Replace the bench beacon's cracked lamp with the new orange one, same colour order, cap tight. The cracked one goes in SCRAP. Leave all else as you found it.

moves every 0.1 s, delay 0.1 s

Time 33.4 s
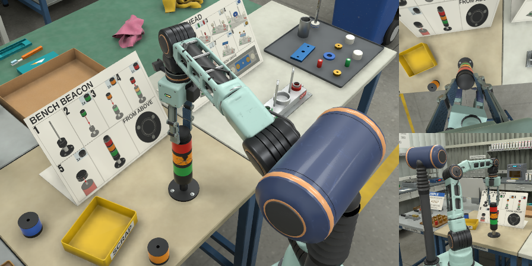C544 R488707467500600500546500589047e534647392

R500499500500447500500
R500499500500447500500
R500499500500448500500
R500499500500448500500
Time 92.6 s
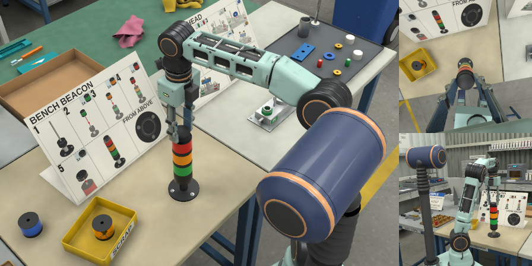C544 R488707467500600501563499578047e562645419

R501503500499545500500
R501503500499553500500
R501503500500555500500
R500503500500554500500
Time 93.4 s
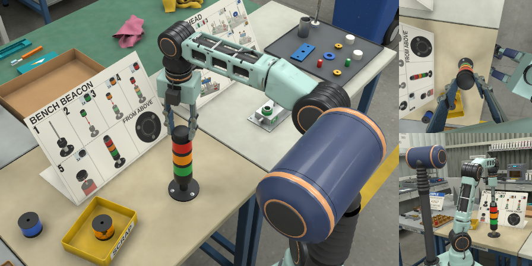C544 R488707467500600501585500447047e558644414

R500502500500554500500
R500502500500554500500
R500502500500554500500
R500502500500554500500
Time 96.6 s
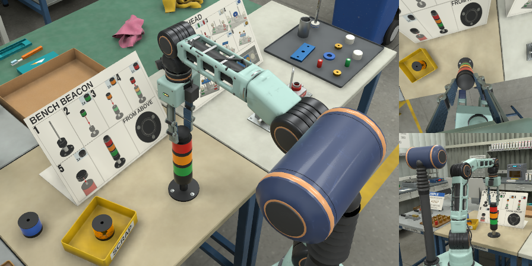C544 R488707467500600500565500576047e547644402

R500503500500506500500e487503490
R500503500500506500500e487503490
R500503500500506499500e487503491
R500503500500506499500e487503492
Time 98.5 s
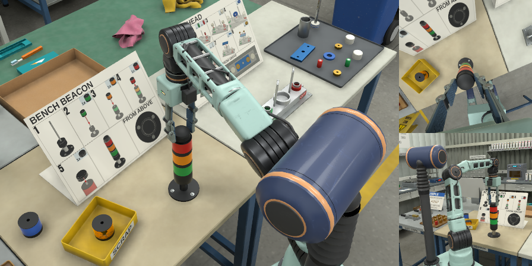C544 R488707467500600501580500560055e533648391

R500500500500499500500
R500501500500484500500
R500502500500463499500
R500502500500450499500
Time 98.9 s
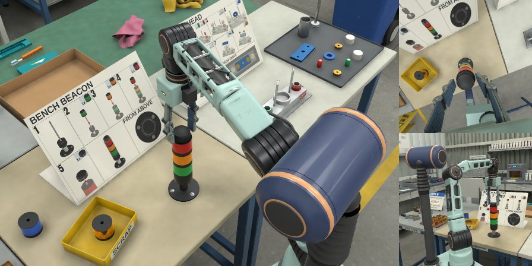C544 R488707467500600501568500573060e535647393

R500500500500447500500
R500500500500447500500
R500500500500446500500
R500500500500446500500
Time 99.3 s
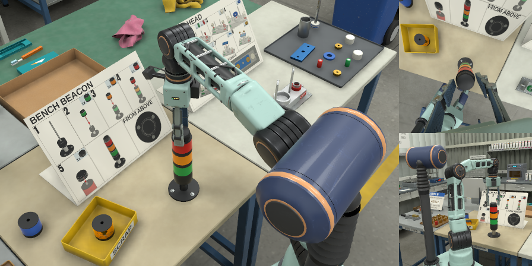C544 R488707467500600501505499600060e539645395

R500499500500447500500
R500499500499447500500
R500500500499447500500
R500500500500446500500
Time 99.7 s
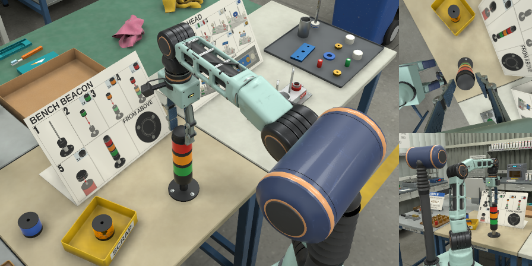C544 R488707467500600500423500564060e544644399

R500500500500447500500e503499501
R500500500500447500500
R500501500500446500500
R500500500500447500500
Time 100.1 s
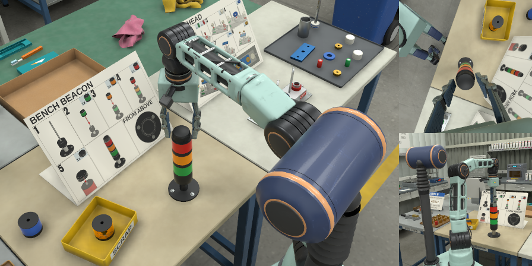C544 R488707466500600500400500497060e545644399

R500500500500447500500
R500500500500447500500
R500500500500447500500
R500500500500446500500
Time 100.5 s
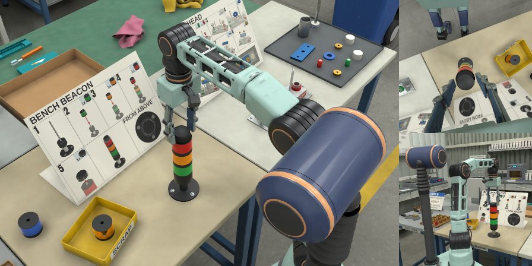C544 R488707467500600501441500419060e547643401

R500499500500447500500
R500499500500447500500
R500500500500447500500e499501500
R500500500500446500500
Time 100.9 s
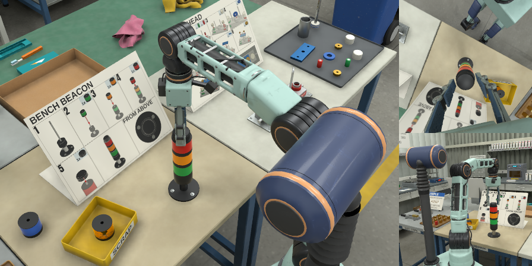C544 R488707467500600500519500402060e548643402

R500500500500446500500
R501500501501446500500
R500500500501447500500
R499500499500447500500
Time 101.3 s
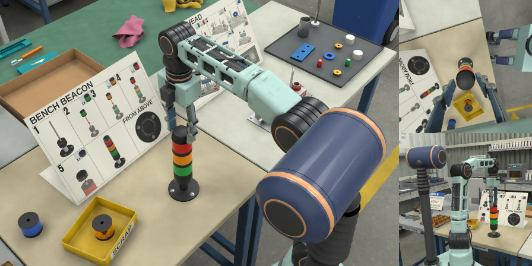C544 R488707467500600500584500446060e549643403

R500500500500446499500
R500500500500447500500
R500500500500448500500
R500500500500461500500
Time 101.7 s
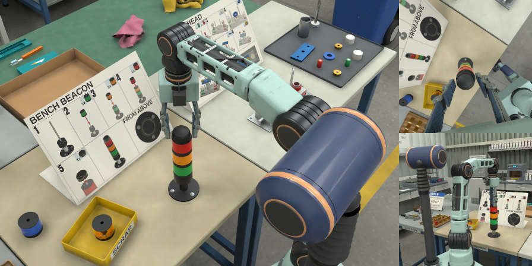C544 R488707466500600500599500515060e549643403

R500500500500481500500
R500500500500491500500
R500500500500494500500
R500500500500495500500
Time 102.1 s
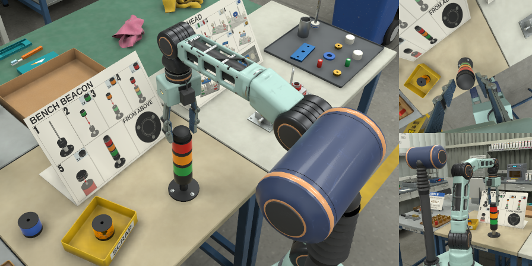C544 R488707467500600500585500553060e549643404

R500500500500495500500
R500501500500494500500
R500501500500494500500e505499505
R500500500500494500500e510499509
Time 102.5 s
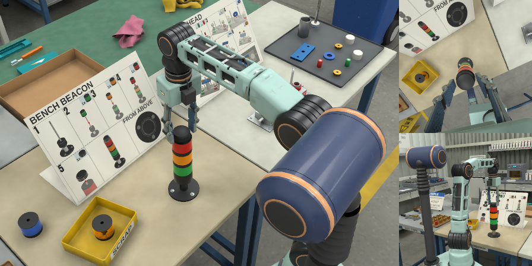C544 R488708466500600500580499560060e550643405

R501500501500495500500e510500511
R500501500500494500500e510500511
R500500499500494500500e511500512
R500499499500494500500e511501513
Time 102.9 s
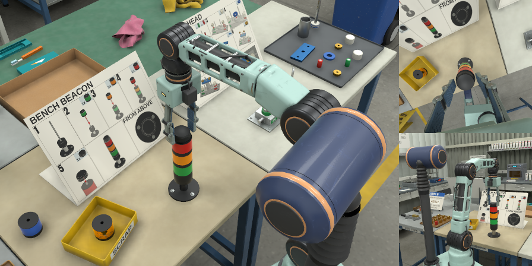C544 R488708467501600500575499566060e553643408

R499501500500494500500e510502515
R499500500500494500500e511502516
R500498500500494501500e512502515
R500498500500494501500e510503513
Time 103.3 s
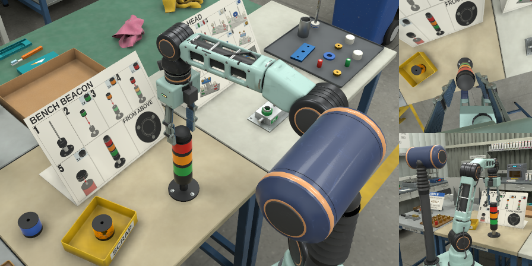C544 R488708467501600501568499573060e560644416

R500500499499494500500e508503512
R500500499499496500500e506502509
R500499500500498500500e504501505
hold
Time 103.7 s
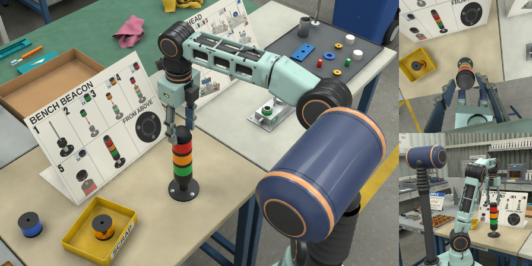C544 R488707467500600500563500578060e562645420

hold
hold
R500500500500500500476
hold
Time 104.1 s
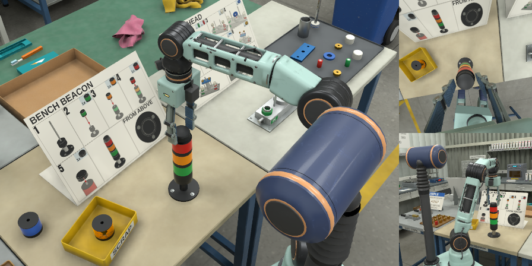C544 R488707467500600501562499578057e562645420

hold
hold
hold
hold
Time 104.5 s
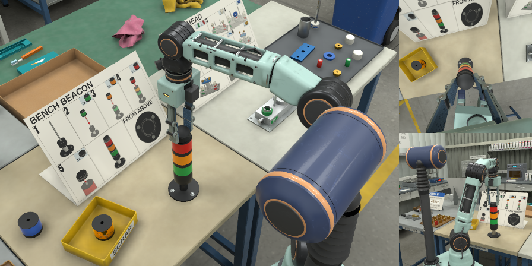C544 R488707467500600501562499578046e562645420

R500500500500510500500
R500501500500532500500
R500501500500548500500
R500501500500553500500
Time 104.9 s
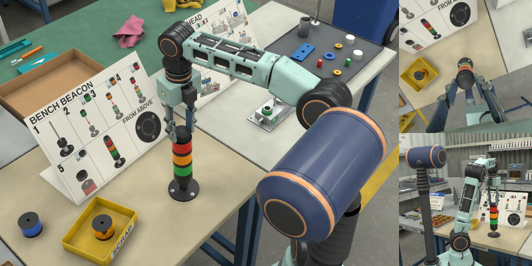C544 R488707466500600501584499555046e561645419

R500501500500554501500
R500501500500553501500
R500501500500553501500
R500501500500554501500
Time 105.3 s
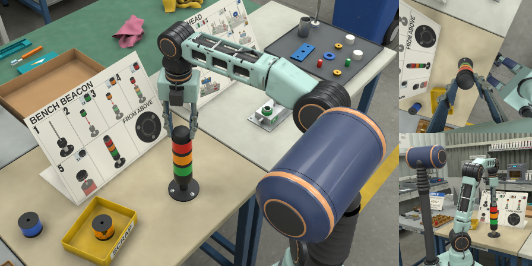C544 R488707466500600501597500477046e559644416

R500501500500554501500
R501501500500553501500
R501501500500554501500
R501501500500554501500
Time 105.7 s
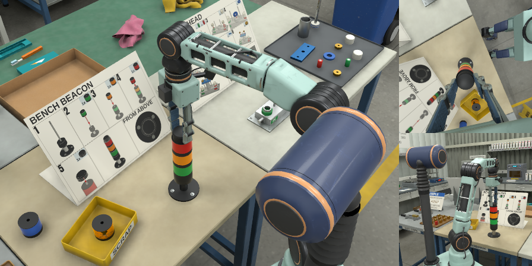C544 R488707467500600500550500413046e558644414

R501501500500554500500
R501501500500553500500
R501501500500553500500
R501501500500554500500
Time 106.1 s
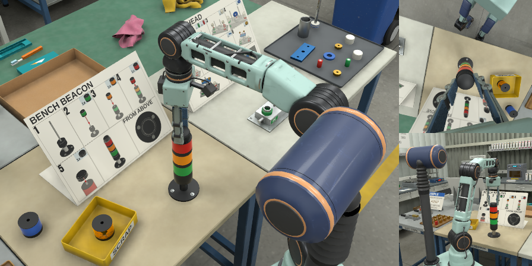C544 R488707467500600500461500408046e557643412

R500501500500554500500
R500501500500553500500
R500501500500553500500
R500501500500554500500
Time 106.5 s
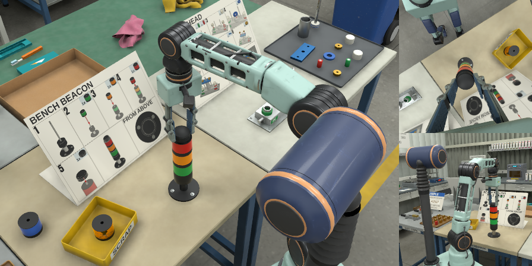C544 R488707467500600501410500457046e556643411

R500501500500553500500
R500501500500553500500
R500502500500554500500
R500502500500554500500
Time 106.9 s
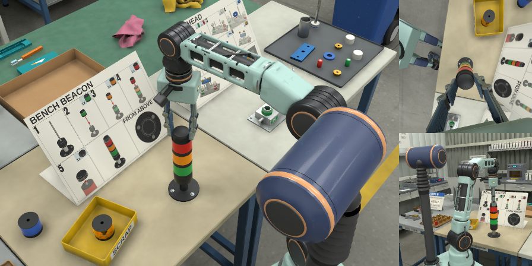C544 R488707467500600501411500545046e556643410

R500502500500554500500
R500502500500553500500
R500502500500553501500e502501501
R500502500500553501500
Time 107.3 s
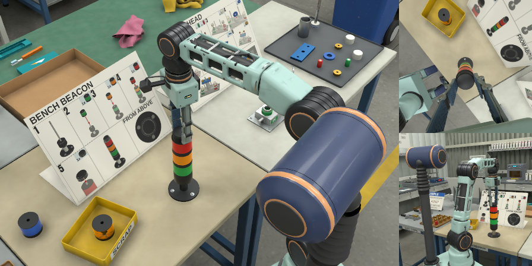C544 R488707467501600501462500593046e555643410

R500502500500554501500
R500502500500553500500
R500502500500544500500
R500502500500526500500
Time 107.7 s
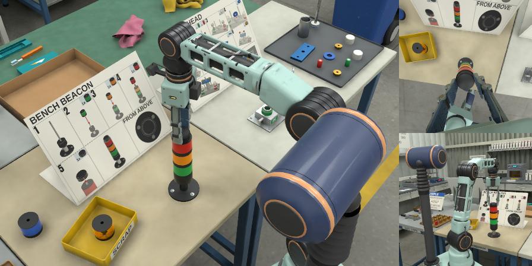C544 R488707467500600500539500592046e555643410

R500502500500512500500e495499495
R500503500500506500500
R500504500499505499500e491500492
R500504500499505499500e487500489
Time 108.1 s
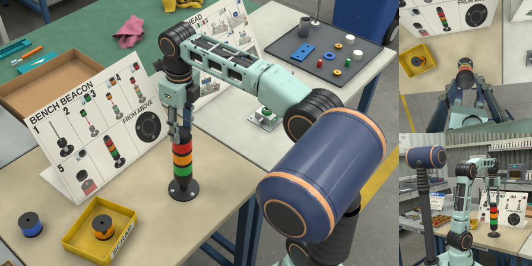C544 R488707467500600500557500582046e554643408

R500503500500505499500e487501488
R500504500500505500500e488502489
R500504501499505500500e487502489
R500503500500505500500e486501489
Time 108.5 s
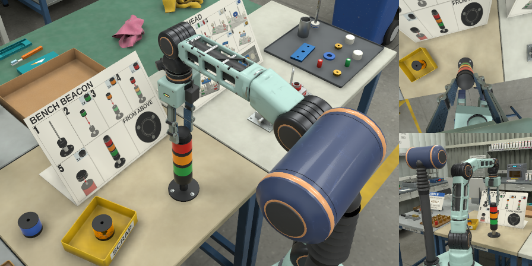C544 R488707467500600500564500577046e549643403

R500503500500505499500e486502489
R500504500500505499500e486503490
R500503500500505499500e487503490
R500503500500505499500e487503491
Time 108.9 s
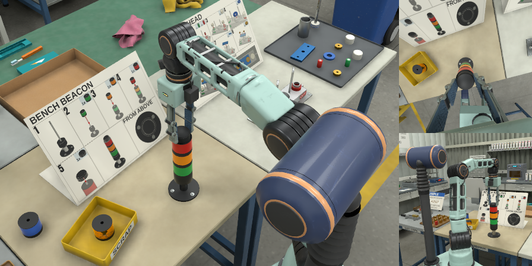C544 R488707467500600500571500571046e542644398

R500503500500505500500e487504491
R500503500500505500500e486504491
R500503500500505499500e486504492
R500503500500506499500e486505493
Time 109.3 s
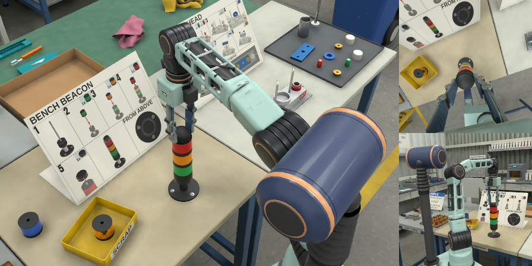C544 R488707466500600500576500565046e537646394

R500503500500506499500e486506493
R500503500500504500500e488505493
Re493502496
hold
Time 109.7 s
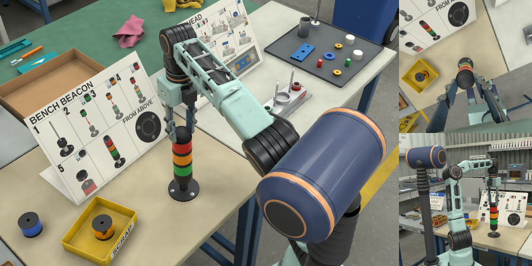C544 R488707466499600500580500559046e533648391

hold
R500500500500500500500
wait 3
R500500500500500500514
hold
hold
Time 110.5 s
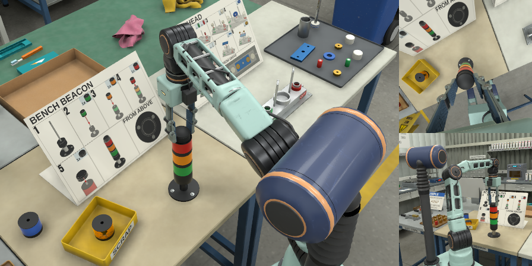C544 R488707466499600500581500559046e533648391

hold
R500500500500499500500
R500501500500485499500
R500502501500464499500
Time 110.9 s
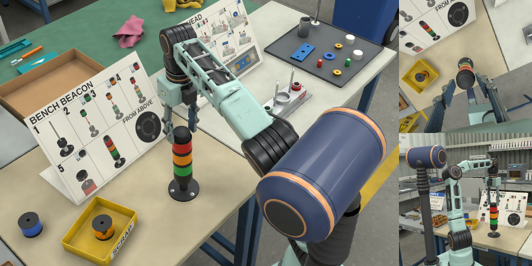C544 R488707466499600500580500560060e533648391

R499502501500451500500
R500501500500447501500
R500500500500446500500
R500499500500447500500
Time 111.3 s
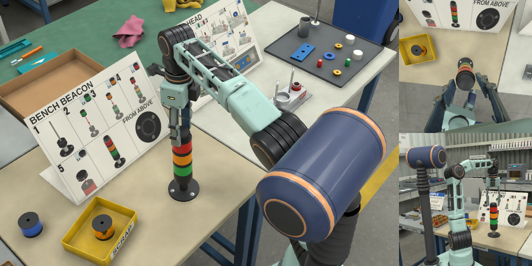C544 R488708467500600500516500599060e539645396

R499500500500447500500
R500500500500446500500
R500500500500446500500
R500500500500447500500
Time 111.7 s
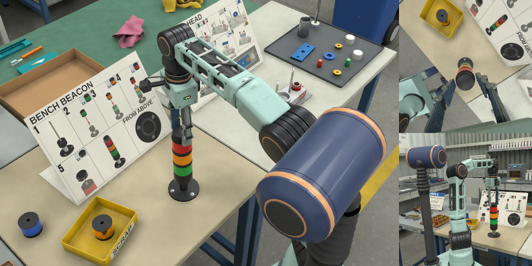C544 R488708467500600500447500585060e542644398

R500500500500446500500
R500500500500447500500e502499501
R500500500499446500500
R500500499499446500500
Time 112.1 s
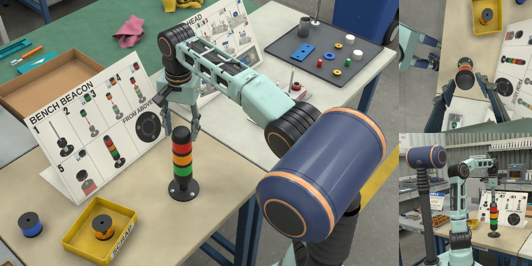C544 R488708467500600501402500520060e544644399

R500500500500446500500
R500500500500447500500
R500500500500447500500
R500499500500447500500
